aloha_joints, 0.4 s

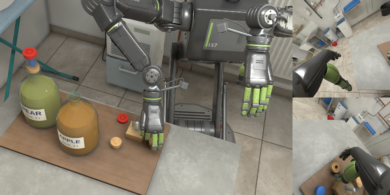R joints -39 127 24 126 -122 39 -102, 454 -263 66, 0 0 -100, 100 8 0, 59, tips 15 10 124, 24 84 125, 6 84 125, -10 40 66, -21 39 60. L joints 120 9 -81 83 82 -97 73, 483 -38 327, 0 0 -100, -100 0 0, 96, tips 15 12 123, 21 -106 124, 4 -106 125, -13 -107 122, -28 -104 102. Torso joints 316. Camera 1135 -353 1033, -66 5 -75, -1 100 7
[2.086, 0.162, -1.407, 1.452, 1.424, -1.697, 1.271, 1.00, 0.015, 0.012, 0.123, 0.021, -0.106, 0.124, 0.004, -0.106, 0.125, -0.013, -0.107, 0.122, -0.028, -0.104, 0.102, -0.682, 2.221, 0.411, 2.190, -2.128, 0.681, -1.779, 0.61, 0.015, 0.010, 0.124, 0.024, 0.084, 0.125, 0.006, 0.084, 0.125, -0.010, 0.040, 0.066, -0.021, 0.039, 0.060, 0.316]

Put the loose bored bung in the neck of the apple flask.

[2.085, 0.161, -1.407, 1.450, 1.424, -1.696, 1.270, 1.00, 0.015, 0.012, 0.123, 0.021, -0.106, 0.124, 0.004, -0.106, 0.125, -0.013, -0.107, 0.122, -0.028, -0.104, 0.102, -0.745, 2.219, 0.431, 2.190, -2.203, 0.688, -1.723, 0.61, 0.015, 0.010, 0.124, 0.024, 0.084, 0.125, 0.006, 0.084, 0.125, -0.010, 0.040, 0.066, -0.021, 0.039, 0.060, 0.316]
